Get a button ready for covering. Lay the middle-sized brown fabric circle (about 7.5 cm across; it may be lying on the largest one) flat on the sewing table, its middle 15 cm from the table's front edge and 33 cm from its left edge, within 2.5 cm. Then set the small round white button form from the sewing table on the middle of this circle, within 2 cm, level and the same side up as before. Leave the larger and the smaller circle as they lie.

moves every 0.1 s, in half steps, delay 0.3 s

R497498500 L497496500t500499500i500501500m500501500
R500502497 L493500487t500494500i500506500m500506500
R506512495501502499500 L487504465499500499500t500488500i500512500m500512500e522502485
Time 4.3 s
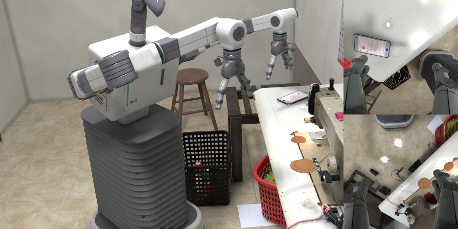C526 R540657598500600500575500566126t500425646i512574647m488574647e449611568 L605682715500600500425500434126t500575645i512426647m488426647e551651787

R510522491502504496500 L480508440499502499500t500488500i500512500m500512500e534502477
R515530486502504496500e504514499 L477510421497502497500t500490500i500511500m500511500e541500468
R519534482503504497500e511518500 L471512410497502497500t500493500i500511500m500511500
R523540484502506496500 L470512408497502497500t500495500i500511500m500511500e546476455
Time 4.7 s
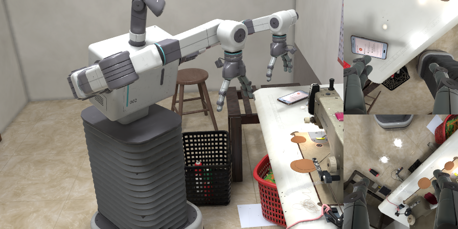C526 R541659597500600501575499566126t500425646i512574647m488574647e449612567 L603683710500600500425500434114t500566646i512435647m488435647e552651786

R523544484502506496500 L467514405496502496500t500495500i500511500m500511500
R525554480503506497500e520532501 L469520404t500494500i500511500m500511500
R528544477503506494500 L472512401494502497500t500493500i500511500m500511500
R526546481503506494500 L470514405t500492500i500512500m500512500
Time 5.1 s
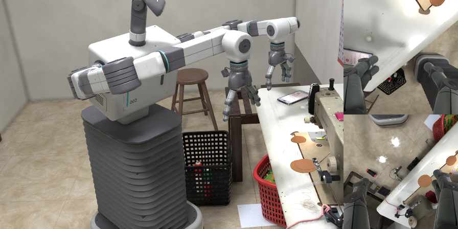C526 R546666594503600502578497563126t500425646i512574647m488574647e451616567 L598685693502600498424500435094t500558646i512446647m488446647e561648779

R526550481503506494500 L469516404494502497500t500491500i500512500m500512500e548462429
R525548480502506493500 L472514404494502497500t500491500i500512500m500512500e544456424
R525546480502506493500 L476514406493502495500t500491500i500512500m500512500e536456421
R525550480503506494500 L480518407493502495500t500491500i500513500m500513500
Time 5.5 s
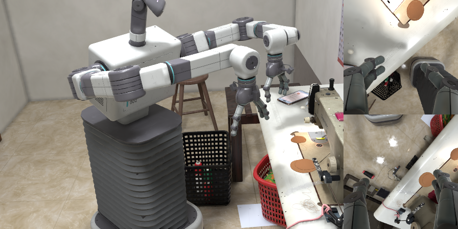C526 R553679589506600504580493559126t500425646i512574647m488574647e454622566 L592690669504600496423501436071t500549646i512461647m488461647e572643766

R526546481503506494500 L484518409490502495500t500489500i500513500m500513500
R526548481502506496500 L487520412490502495500t500488500i500511500m500511500
R528546480502506496500 L493522412489500494500t500487500i500506500m500506500e518470422
R526548481503506494500e523530514 L500524414486500494500t500487499i500504499m500504499
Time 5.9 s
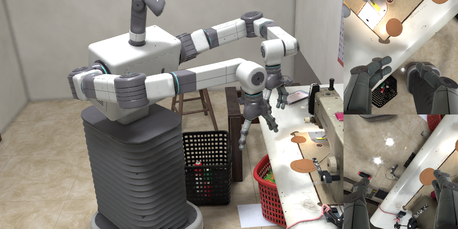C526 R559690584510599506583488555126t500425646i512574647m488574647e457629567 L587695648507599492422500437046t500538646i512475647m488475647e580633749

R525548480503508494500 L505522417485500492500t500493499
R525544480502508493500 L509524421482500492500t500492497i500508497m500508497e504482434
R523546481500506494500 L513526423482502492500t500497500i500501500m500501500e503488438
R523542481502506496500 L517524424481502491500t500496501i500499501m500499501e504504445
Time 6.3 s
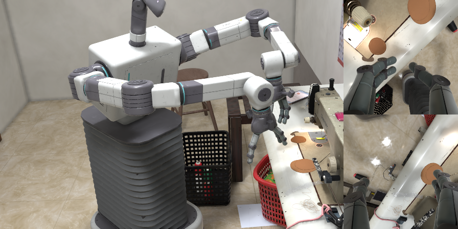C526 R565700581512599508585486551126t500425646i512574647m488574647e461636569 L587700631510598485422499437025t500525646i512483647m488483647e583628733

R522542485503506497500 L517528427481500491500t500498501e502506443
R518532487502504496500 L519526429482500492500t500495498i500503499m500503499e498496442
R512524489502502496500 L516520437485500492500t500499500i500499500m500499500
R509516492502502496500 L511514452488500492500
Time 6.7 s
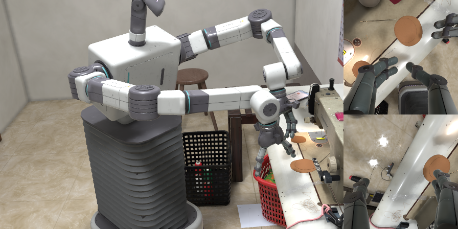C526 R572712576516598509587482546126t500425646i512574647m488574647e465642572 L591707612516595472421495438016t500519645i512486646m488486646e584626720

R504506496500502497500 L507506472490500495500
L502502490
R497498500
hold
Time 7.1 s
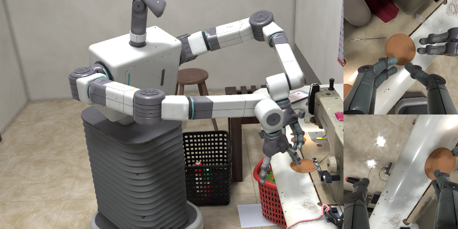C526 R576717574518598510587479544126t500425646i512574647m488574647e468646575 L594712599521590463421493439014t500517645i512485646m488485646e584625710

hold
R496496501
hold
L496494501
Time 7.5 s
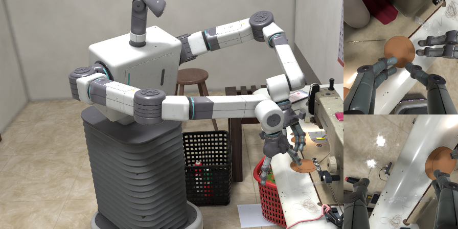C526 R576718573518598510587479544126t500425646i512574647m488574647e468647575 L595712598521590462421492439015t500517645i512485646m488485646e584626709

hold
L496494501
hold
hold
R504510504 L508510490
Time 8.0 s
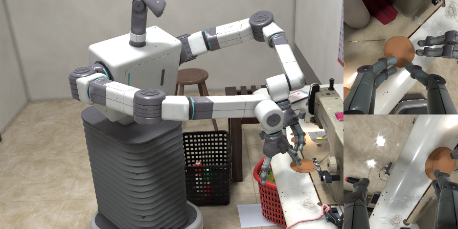C526 R576718574518598510587479544126t500425646i512574647m488574647e468647575 L594712598521590462421492439015t500517645i512485646m488485646e584626709

R511524506 L516522482
R511530506 L518530484
R506526503 L513526488
R500520503 L505518493
R496516501 L499514499
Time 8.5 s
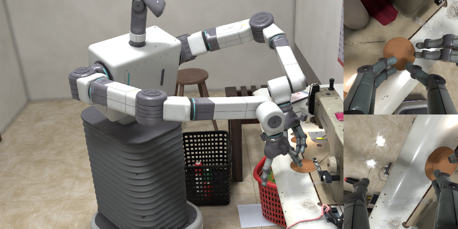C526 R577720574518598510587479544126t500425646i512574647m488574647e470649578 L596714596521590462421492439015t500517645i512485646m488485646e584627707

R496514501 L497512500
R496514501 L497510500
L497506500
Ri500496502
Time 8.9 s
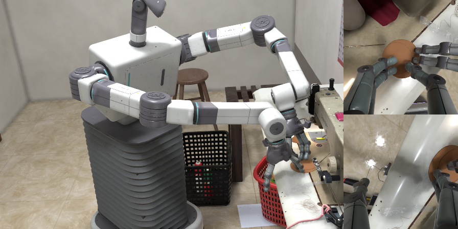C526 R579726574519598510587479544126t500425646i512574646m488574647e472652580 L598720595521590462421492439015t500517645i512485646m488485646e584629704

Rm500496502
Ri500494502m500495502
Ri500493503 Lm500498502
Ri500493503m500493503 L495502507
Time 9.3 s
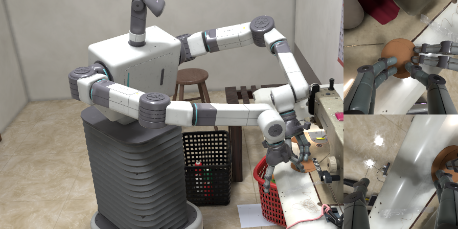C526 R579727574520597510587477544126t500425646i512578645m488577645e472653580 L598721595521590462421493439015t500517645i512485646m488485646e584630703

Ri500492503 L492502512m500497502
Rm500493503 L489502515
Ri500491503m500492503 L485500516
Ri500491504 L481500515m500495502
Ri500491504m500492503 L474502510m500495502e501508501
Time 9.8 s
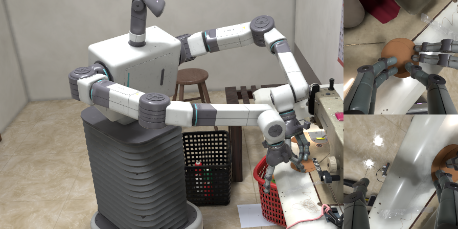C526 R579727574521597511587477544126t500425645i512577645m488577645e472653580 L598721596521590462421492439014t500517645i512485646m488487646e584629704

Ri500490504m500492503 L470502509m500495502
Rm500492503 L466504510
Ri500490504m500492503 L463504515
Rm500492503 L461504520
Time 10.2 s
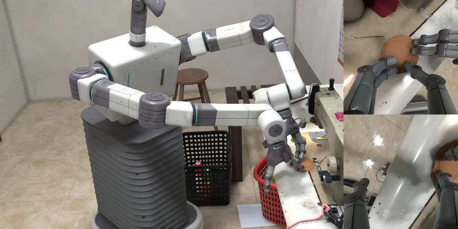C526 R579727575521597511587477544126t500425645i512576646m488576646e472653580 L595720598521590461421492439015t500517645i512485646m488485646e584629706

Ri500489504 L469504528
Rm500492503 L473504538
Ri500488504 L481504544
Rm500491503 L488504543
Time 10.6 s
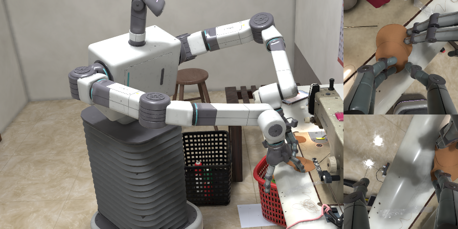C526 R579727575521597511587476544126t500425646i512576646m488575646e472653580 L588720600522590461421493439016t500517645i512485646m488484647e584627708

L494504538
Rm500492503 L496504528
Ri500489504 L496504517
Lm500495502
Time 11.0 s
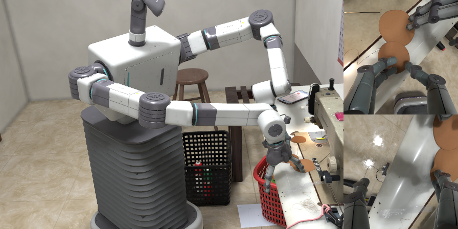C526 R579727575521597511587476544126t500425646i512575646m488574647e472653580 L584720608521590461421492439015t500517645i512485646m488485646e584626714

Ri500489504
Lm500494502
L498504507
R493504501m500494503 L499504520503500503500
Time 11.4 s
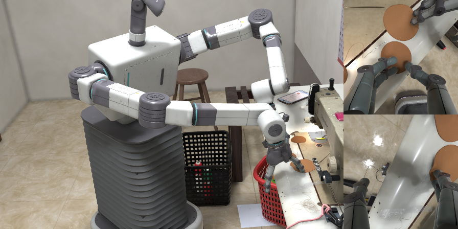C526 R579727575521597511587476544126t500425646i512574647m488573647e472653580 L584720612521590461421492439015t500517645i512485646m488486646e584625718

R496498504m500494502 L500504533505500506500
R498492504i500489503 L501504548507500507500m500493502e502518541
R500486506 L502504561509502510500
R498478504i500494502m500498501 L502504577512502513500
R497468503i500499501m500503499 L502502585511502515500
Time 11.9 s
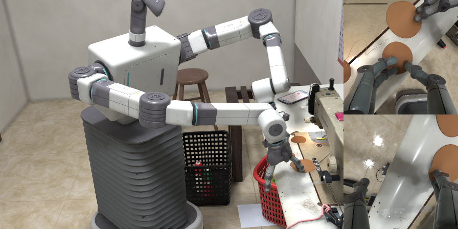C526 R580726575521597511587477544126t500425646i512572648m488572648e472653581 L584720615520591462421492439015t500517645i512485646m488486646e584626721

R493454501i500507498m500505498e504476502 L504504591511502515500m500493502
R487446498i500509497m500505498 L507504588512502513500
R475442490i500508497 L512504587511500512500
R464442484m500502499 L518502584509500510500
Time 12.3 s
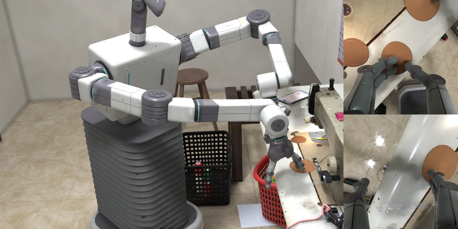C526 R580723575519598510587479544124t500425646i512564650m488568649e473651582 L585721627513594468421490439015t500517645i512485646m488485646e583630736

R450442478 L522504583510500508500
R442444475e451468453 L528504580508500506500
R444452475e454472461 L531502578m500493503
R456460481 L533502575504500502500
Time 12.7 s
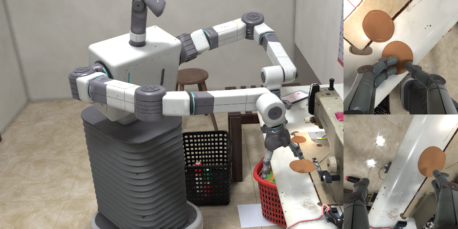C526 R576711573519598509587479544126t500425646i512573647m488573647e468644575 L588721648503597475422486439016t500517645i512485646m488484646e579636752

R475476490 L535502571
L535504571
L536504572503502500500
L538504571
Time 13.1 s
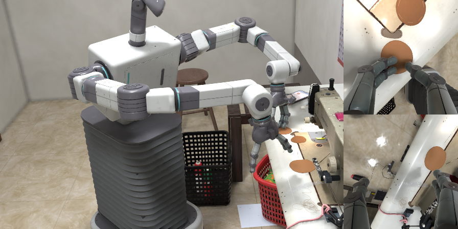C526 R565700568519598509587479544126t500425645i512573647m488574647e457637565 L595721664500598478422486439016t500517645i512485646m488484647e572645766

L538502571503500500500e472522528
L534502569
L531504564m500492503
L527502556503500500500
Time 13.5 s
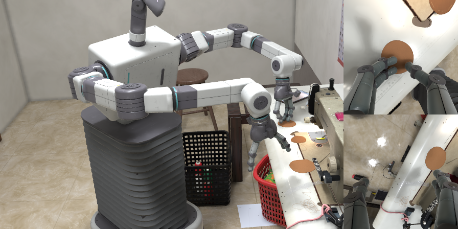C526 R564699568519598510587479544126t500425645i512573647m488574647e456637565 L603721679500598479422487439015t500517645i512485646m488486646e563654776

L521502543m500491503
R497498500 L514502530
L506498516
L500492508
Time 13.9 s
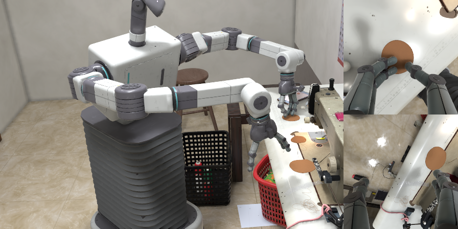C526 R564699568519598510587479544126t500425645i512573647m488574647e456637565 L610721691499598480422487439015t500517645i512485646m488485647e557658781

L497480503m500492502
L497470500m500495501
L497476500m500503499
Lm500507498
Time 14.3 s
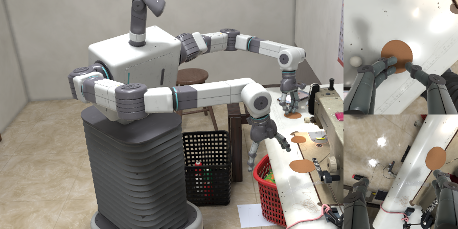C526 R564700568518598510587479544126t500425645i512573647m488574647e456637565 L612720695499598481422488439017t500517645i512485646m488481648e556659782

hold
hold
Lm500502499
R496496501
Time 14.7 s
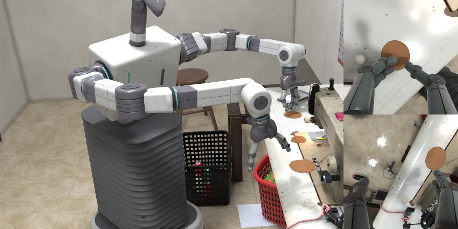C526 R564699568519598510587479544126t500425645i512573647m488574647e456637565 L612717696499598481422488439018t500517645i512485646m488480648e556660782

hold
R494494500
R494496500
hold
hold
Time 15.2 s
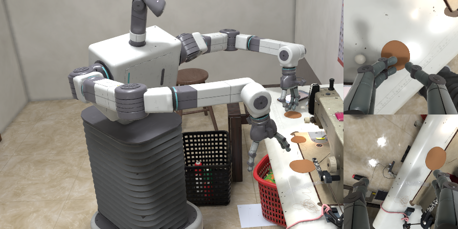C526 R564699568519598510587479544126t500425645i512573647m488574647e456637565 L612717695499598481422488439016t500517645i512485646m488484647e556660782

L509488510t500503500i500497500m500497500
L523480519501500499500t500506500i500494500m500494500
L537476526506500500500i500494500
L545480532511500500500
L549486536518500499500
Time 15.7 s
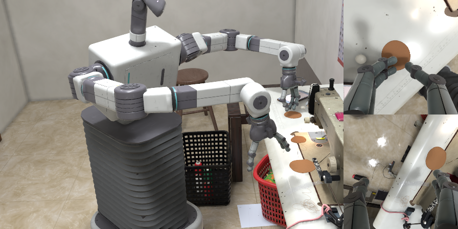C526 R564699568519598510587479544126t500425645i512573647m488574647e456637564 L613716696499598481422488439016t500518646i512484646m488484647e556660782

L547492533523500498500
L538494527520500498500
L526494522514500498500
L512496513509500498500
